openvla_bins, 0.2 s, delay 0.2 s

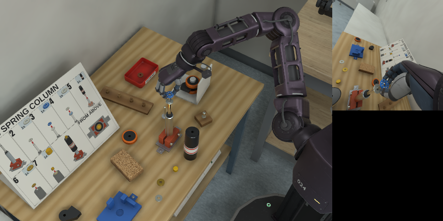R 12 -55 1289, 0 60 80, -96 23 -18, 17, tips 11 25 104, 20 55 105, 5 53 105, -9 35 48, -18 35 43. Base. Camera 1283, 0 -59 -80

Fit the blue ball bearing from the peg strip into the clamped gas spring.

128 131 132 128 128 128 7 128 128 128 128 128 128 128 128 128 128 128 128 128 128 128 128 128 128
